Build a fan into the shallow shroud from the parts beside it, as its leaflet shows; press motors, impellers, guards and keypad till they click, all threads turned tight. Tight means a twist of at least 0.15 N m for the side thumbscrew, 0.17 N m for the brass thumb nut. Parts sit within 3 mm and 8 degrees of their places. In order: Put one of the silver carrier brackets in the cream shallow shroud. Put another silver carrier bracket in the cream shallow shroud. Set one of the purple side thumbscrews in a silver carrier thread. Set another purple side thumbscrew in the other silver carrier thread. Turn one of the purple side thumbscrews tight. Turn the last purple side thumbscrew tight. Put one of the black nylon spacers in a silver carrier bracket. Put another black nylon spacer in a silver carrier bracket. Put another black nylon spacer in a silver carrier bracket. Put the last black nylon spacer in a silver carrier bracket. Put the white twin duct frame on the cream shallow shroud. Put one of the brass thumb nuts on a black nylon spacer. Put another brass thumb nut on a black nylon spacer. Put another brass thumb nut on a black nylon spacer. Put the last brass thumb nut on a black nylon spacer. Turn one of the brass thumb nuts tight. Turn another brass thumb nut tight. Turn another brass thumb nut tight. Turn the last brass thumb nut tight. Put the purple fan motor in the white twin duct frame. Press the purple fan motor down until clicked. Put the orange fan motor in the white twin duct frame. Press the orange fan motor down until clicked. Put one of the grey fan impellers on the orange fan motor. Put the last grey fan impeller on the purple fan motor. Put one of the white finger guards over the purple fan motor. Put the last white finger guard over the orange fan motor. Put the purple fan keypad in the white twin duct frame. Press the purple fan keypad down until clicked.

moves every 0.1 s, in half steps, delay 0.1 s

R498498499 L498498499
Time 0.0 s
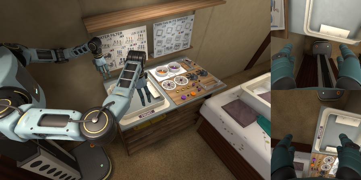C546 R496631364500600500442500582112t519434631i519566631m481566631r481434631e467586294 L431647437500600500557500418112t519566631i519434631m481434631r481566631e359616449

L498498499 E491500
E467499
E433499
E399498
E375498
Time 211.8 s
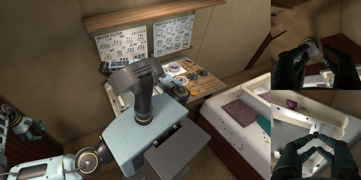C546 R449684437518597517432500573010t518487631i519513631m481509629r481494629e515625415 L352668331518598502490500599033t518525631i519475631m481475631r481525631e385617266

R507514504
R507528504
R507540504
R505542503
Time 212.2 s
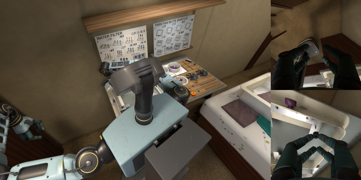C546 R450686437518597516432500573010t518487631i519513631m481509629r481494629e516626415 L352667331518598502490500599033t518525631i519475631m481475631r481525631e385617266

R506530501 L503498499
hold
hold
hold
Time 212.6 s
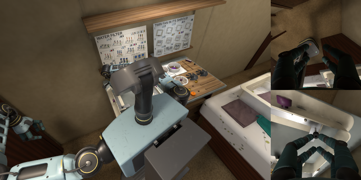C546 R450691438518597516432500573010t518487631i519513631m481509629r481494629e516628415 L352667331518598502490500599033t518525631i519475631m481475631r481525631e385617266

R503500499
R503500499
hold
R502500496
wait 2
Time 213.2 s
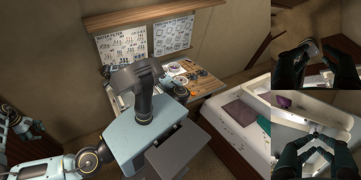C546 R450691438517597516432500573010t518487631i519513631m481509629r481494629e516628415 L352667331518598502490500599033t518525631i519475631m481475631r481525631e385617266

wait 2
R504502500499500502500
R504506500
R505510498
R504512497
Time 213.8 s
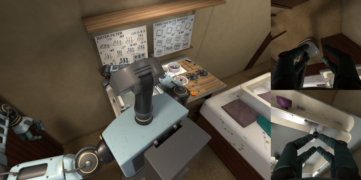C546 R450692437517597516432500573010t518487631i519513631m481509629r481494629e516628415 L352667331518598502490500599033t518525631i519475631m481475631r481525631e385617266

R503512499
R503514499
R503514499
R503514499
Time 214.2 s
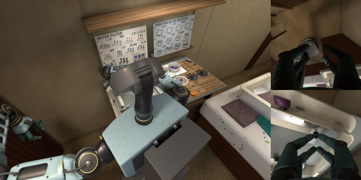C546 R450694437517597516432500573010t518487631i519513631m481509629r481494629e516629415 L352667331518598502490500599033t518525631i519475631m481475631r481525631e385617266

R503512499
R503512499
R503514499
R503512499
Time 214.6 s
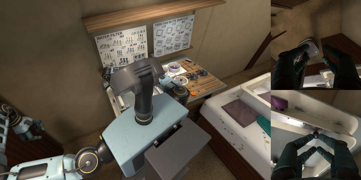C546 R450697437517597516432500573010t518487631i519513631m481509629r481494629e516631415 L352667331518598502490500599033t518525631i519475631m481475631r481525631e385617266

R503508499
hold
hold
hold
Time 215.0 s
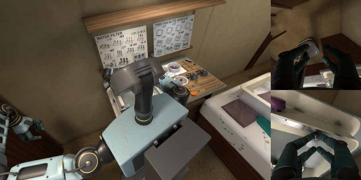C546 R450698437517597516432500573010t518487631i519513631m481509629r481494629e515631415 L352667331518598502490500599033t518525631i519475631m481475631r481525631e385617266

R503500499499502502500t500504499i499493497
R503500499499504502500t500501500i500498500m500499500r500501500
Rt500498500i500502500m500502500r500498500
R503498499500500500500t500497500i500504500m500504500r500496500
Rt500494499i500506499m500507500r500491500
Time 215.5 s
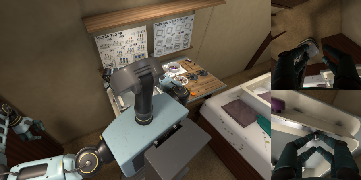C546 R450699437517597515433500574012t518486632i519515632m481509629r481494629e516632415 L352667331518598502490500599033t518525631i519475631m481475631r481525631e385617266

R503494499502502501500i500504499m500507501r500490501
R504476500502500501500t500497500m500506502r500492502
R507454499500502500500r500495501
R526442498503516504500m500503501r500497501
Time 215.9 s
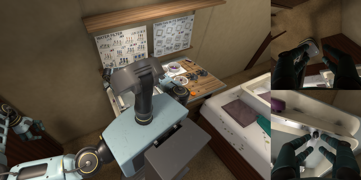C546 R450698437517597516433499574023t518481631i519519631m481516630r481485630e516631415 L352667331518598502490500599033t518525631i519475631m481475631r481525631e385617266

R547442495505538507500
R573452493509566514500
R591462493510586519500r500499500
R600474493511600522500
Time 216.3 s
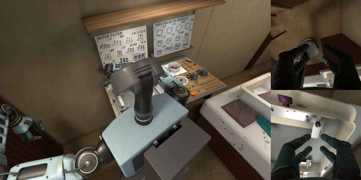C546 R456688437515598516447495585023t518480631i519520631m481519631r481482631e524626418 L352667331518598502490500599033t518525631i519475631m481475631r481525631e385617266

R603482493511604522500
R601486492510606519500
R601488492509608518500
R601492492509608518500
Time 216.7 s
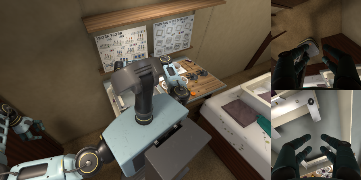C546 R472685436511598515503485599023t518480631i519520631m481519631r481481631e543625422 L352667331518598502490500599033t518525631i519475631m481475631r481525631e385617266

R604494491508608520500
R604496491506608519500
R606498492506608519500
R605500494504608518500
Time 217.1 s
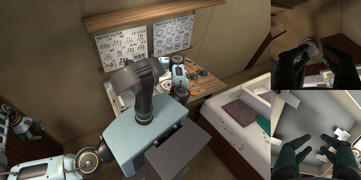C546 R489683435508599513562484577023t518480631i519520631m481519631r481481631e561626421 L352667331518598502490500599033t518525631i519475631m481475631r481525631e385617266

R605500494504608518500
R606500492502608517500
R607502490502608514500
R607502490502608514500
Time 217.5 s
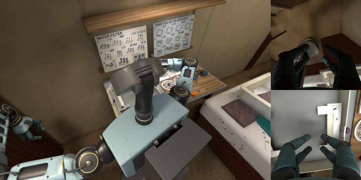C546 R506683434505599512597492525023t518480631i519520631m481519631r481481631e579628414 L352667331518598502490500599033t518525631i519475631m481475631r481525631e385617266

R608504491501608516500
R608506491499606515500
R610506492499606515500
R610506492497606514500e571506406 Le498500504
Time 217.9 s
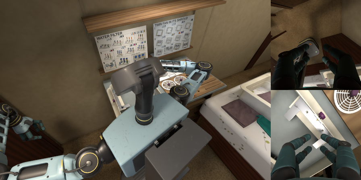C546 R524684433502599510593502463023t518480631i519520631m481519631r481481631e596628401 L352667331518598502490500599033t518525631i519475631m481475631r481525631e385617266

R615508492498608512500
R616508490495606513500
R618510489495606513500
R623512489494606512500e539508394
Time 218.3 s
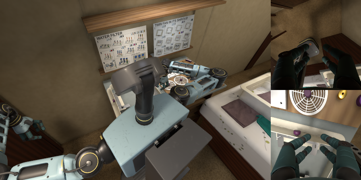C546 R546685431498600508546508412023t518480631i519520631m481519631r481481631e610629380 L352667331518598502490500599033t518525631i519475631m481475631r481525631e385617266

R627514489494606512500e528510398
R636518490493606510500e523508399
R642520488493604510500e515508402
R642524486493594510500
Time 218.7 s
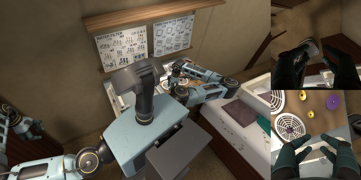C546 R564687430495600506493506400023t518480631i519520631m481519631r481481631e614630366 L352667331518598502490500599033t518525631i519475631m481475631r481525631e385617266

R635524487494580508500
R616524488495556504500
R592522492497534501500
R559514495e498506486
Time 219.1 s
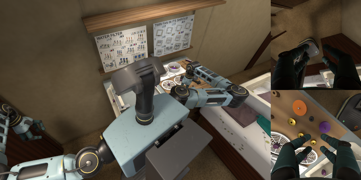C546 R587692428492600505446500416023t518480631i519520631m481519631r481481631e615631353 L352667331518598502490500599033t518525631i519475631m481475631r481525631e385617266

hold
hold
R501498498500500500500
hold
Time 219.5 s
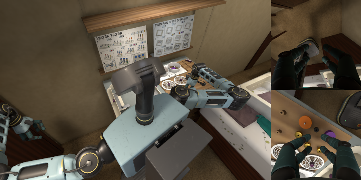C546 R594694428493600505440500420023t518480631i519520631m481519631r481481631e615632351 L352667331518598502490500599033t518525631i519475631m481475631r481525631e385617267

hold
hold
R501500498
hold
R499500497
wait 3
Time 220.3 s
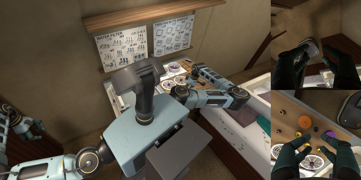C546 R594693428493600505440500420023t518480631i519520631m481519631r481481631e615632351 L352667331518598502490500599033t518525631i519475631m481475631r481525631e385617267

R500516500
R498534499
R499550497
R499554497501500498500t500506500i500496500m500495500r500504500
R501548498
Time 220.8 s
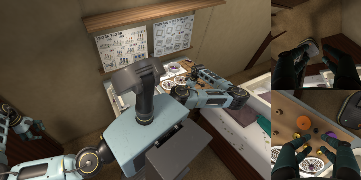C546 R594698428493600505440499420023t518480631i519520631m481519631r481481631e615632352 L352667331518598502490500599033t518525631i519475631m481475631r481525631e385617267

R501538498t500506500i500496500m500495500r500504500e500508504
R501522498t500505500i500496500m500495500r500504500
Ri500496500m500496500r500504500
Rt500502499i500498499m500498499r500501499
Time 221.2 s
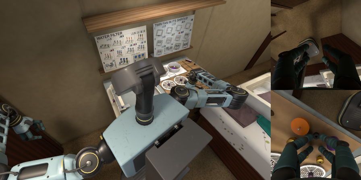C546 R594705428493600505440500420013t518487631i519516631m481513631r481486631e615633353 L352667331518598502490500599033t518525631i519475631m481475631r481525631e385617267

Rt500505498i500494498m500495498r500505498
Rt500506497i500493497m500495497r500505498
Rm500495498
R496490498
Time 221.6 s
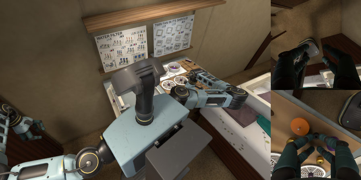C546 R594705428494600505441501420011t518487631i519515631m481509629r481490629e615633353 L352667331518598502490500599033t518525631i519475631m481475631r481525631e385617267

R492466498499498502500
R470442498500488500500
R432428496500472500500e500494513
R391432493498454499500e499496536
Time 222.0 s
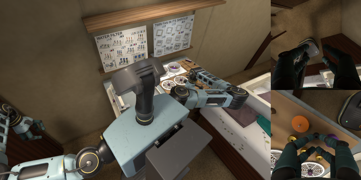C546 R592701428493600505442500419011t518488631i519515631m481506629r481492629e615632352 L352667331518598502490500599033t518525631i519475631m481475631r481525631e385617267

R360442493498438499500e498496560
R344458493498430499500e492498584
R335470493499426502500e488494602
R331480491499424502500e477492619
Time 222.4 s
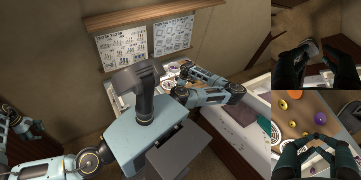C546 R571691427494600502469500405011t518488631i519515631m481506629r481492629e615631360 L352667331518598502490500599033t518525631i519475631m481475631r481525631e385618267

R332488489498422504500e460496633
R336494489498426504500
R351498492500434504500
R378510493500446504500
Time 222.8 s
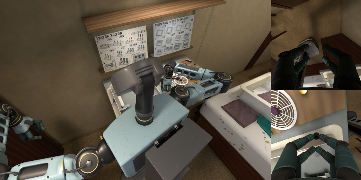C546 R543688425493600498513499401011t518488631i519515631m481506629r481492629e609630381 L352667331517598502490500599033t518525631i519475631m481475631r481525631e385617266

R413522493500462504500
R449526494
R478520495501490503500
hold
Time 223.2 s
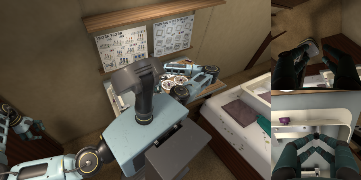C546 R526691424493600496537499407011t518488631i519515631m481506629r481492629e600629396 L352667331518598502490500599033t518525631i519475631m481475631r481525631e385617266

hold
R501500498500500500500
hold
hold
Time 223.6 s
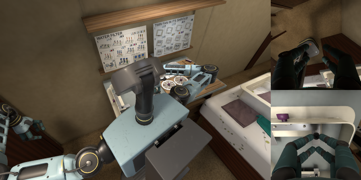C546 R525692424492600496539500408011t518488631i519515631m481506629r481492629e600629397 L352667331518598502490500599033t518525631i519475631m481475631r481525631e385617266

R502504501
R502508501
R502512501
R502512501
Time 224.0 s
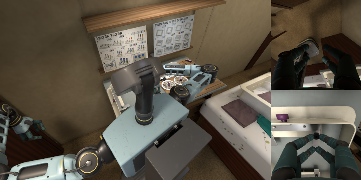C546 R525693424492600496539500408011t518488631i519515631m481506629r481492629e600629397 L352667331518598502490500599033t518525631i519475631m481475631r481525631e385617266

R502514501
R501514498501500498500
R501514498
R501514498
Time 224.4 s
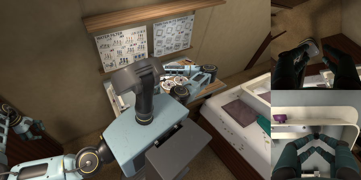C546 R525695424493600496539499408011t518488631i519515631m481506629r481492629e599629397 L352667331518598502490500599033t518525631i519475631m481475631r481525631e385617266

R501514498
R501514498
R503514499
R503512499t500504499i500492497
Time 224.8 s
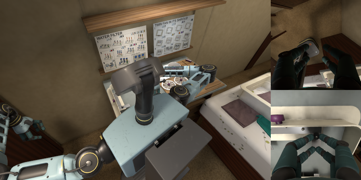C546 R525698424493600496539499408011t518488631i519515631m481506629r481492629e599629398 L352667331518598502490500599033t518525631i519475631m481475631r481525631e385617266

hold
hold
hold
R500500500500502500500i500493498
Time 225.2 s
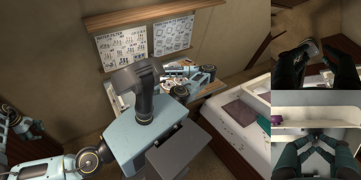C546 R525699424493600496539499408011t518488631i519515630m481506629r481492629e599629398 L352667331518598502490500599033t518525631i519475631m481475631r481525631e385617266

R500500500500504500500t500502500i500497499
R500500500500502500500t500499500i500501500m500501500r500499500
Rt500497500i500503500m500503500r500497500
Rt500495500i500504500m500505500r500495500
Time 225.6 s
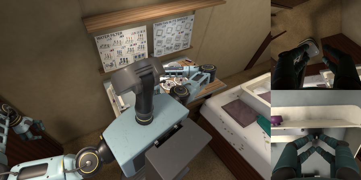C546 R525699425493600496538499407013t518487631i519516631m481507629r481491629e599629398 L352667331518598502490500599033t518525631i519475631m481475631r481525631e385617266

R501496498499502502500i500504500m500505500r500495500
R501476498499500502500t500497500i500502500m500506501r500495501
R504454497t500498500i500500501m500506502r500495502
R513438493504506502500i500499500m500506502r500496502
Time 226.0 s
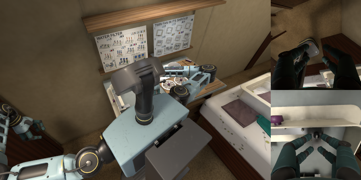C546 R525698425492600496537499407021t518482631i519520631m481513629r481486629e599629398 L352667331518598502490500599033t518525631i519475631m481475631r481525631e385617266

R523436494505518503500r500496501
R541444521508540506500m500503501
R557452559510560512500
R568464599510576516500m500502500e525506457
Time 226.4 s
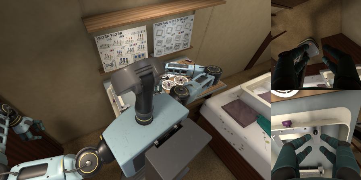C546 R529687426490599501525503403021t518481631i519519631m481518631r481482631e603629393 L352667331518598502490500599033t518525631i519475631m481475631r481525631e385617266

R575474625510582521500m500501500e516510470
R576484641509582522500
R575492647509578522500
R571496650509572522500
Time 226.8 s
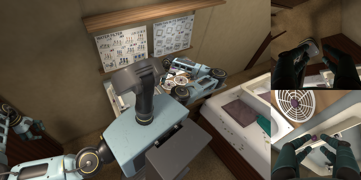C546 R541683447481597512478508403021t518481631i519519631m481519631r481481631e606630387 L352667331518598502490500599033t518525631i519475631m481475631r481525631e385617266

R568500650507566522500
R565502653507558522500
R560504653505552521500
R554506648504542518500
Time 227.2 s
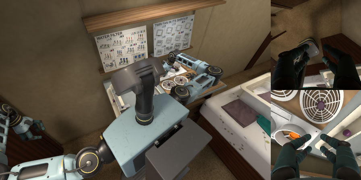C546 R551683473475594522443504418021t518481631i519519631m481519631r481481631e603629392 L352667331518598502490500599033t518525631i519475631m481475631r481525631e385617266

R547506635504532513500
R536506613503520508500
R526504588503512504500
R514502555
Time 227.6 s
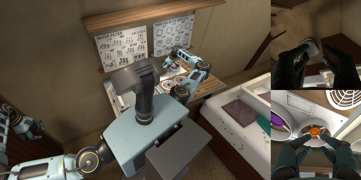C546 R559684495471592527429499429021t518481631i519519631m481519631r481481631e593628404 L352667331517598502490500599033t518525631i519475631m481475631r481525631e385617266

hold
hold
hold
hold
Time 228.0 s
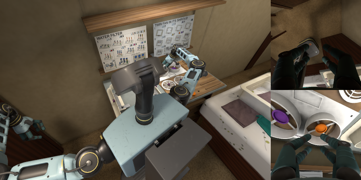C546 R560684500471592528428499431021t518481631i519519631m481519631r481481631e587628409 L352667331518598502490500599033t518525631i519475631m481475631r481525631e385617266

L501500498
B500498500
B498491500
B496481500
B493470499
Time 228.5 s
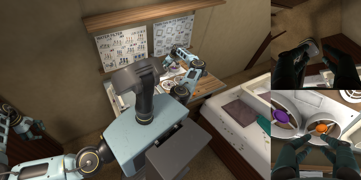C546 R560684501472592529428500431021t518481631i519519631m481519631r481481631e588628410 L353668331518598502490500599033t518525631i519475631m481475631r481525631e386617267

B492460499
B490452499
B488445499
R500500500 B487440498
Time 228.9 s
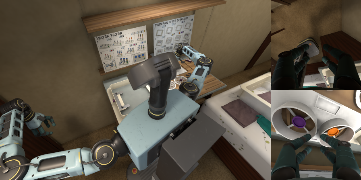C546 R576684507472592529428500431021t518481631i519519631m481519631r481481631e602628416 L368667338518598502490500599033t518525631i519475631m481475631r481525631e401617273

B486435498
B486433498
B485432498
B486433498
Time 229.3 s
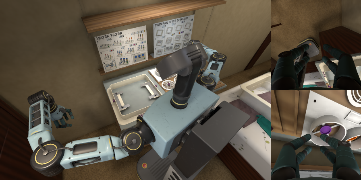C546 R601684518472592529428500431021t518481631i519519631m481519631r481481631e628628426 L392667350518598502490500600033t518525631i519475631m481475631r481525631e425618285

B486435499
B487440499
B488446499
B490453498
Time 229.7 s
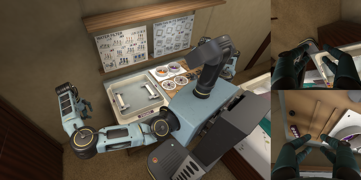C546 R628685529472592529427499431021t518481631i519519631m481519631r481481631e653628437 L418667362517598501491500600033t518525631i519475631m481475631r481525631e450617296

B492460499
B494470499
B496480500
B498491500
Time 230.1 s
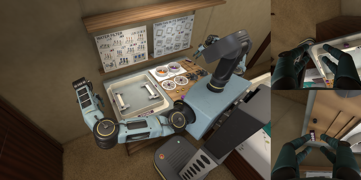C546 R644685536472592529427499432021t518481631i519519631m481519631r481481631e670628443 L435667369517598501491500600033t518525631i519475631m481475631r481525631e466617304

hold
hold
hold
hold
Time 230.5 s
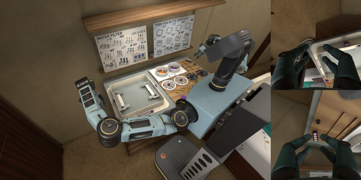C546 R646684536472592529427500432021t518481631i519519631m481519631r481481631e672628444 L436667370518598501491500600033t518525631i519475631m481475631r481525631e468618304

hold
hold
hold
hold
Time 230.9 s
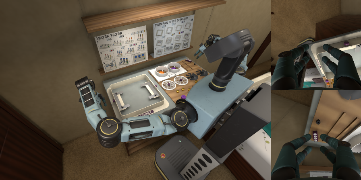C546 R646684536472592529427499432021t518481631i519519631m481519631r481481631e672628444 L436667370517598501491500600033t518525631i519475631m481475631r481525631e468617304

R493524496
R488552496
R482580496
R483590498t500506500i500496500m500496500r500504500
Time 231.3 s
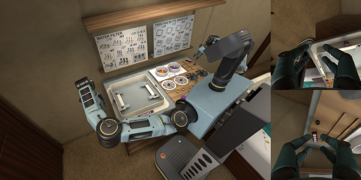C546 R645688536472592529427499432021t518481631i519519631m481519631r481481631e671629445 L436667370518598501491500600033t518525631i519475631m481475631r481525631e468617304

R487580498503498499500
R495564497t500506500i500496500m500496500r500504500
R500538496t500504499i500496500m500496500r500504500
Ri500496500m500496500r500504500
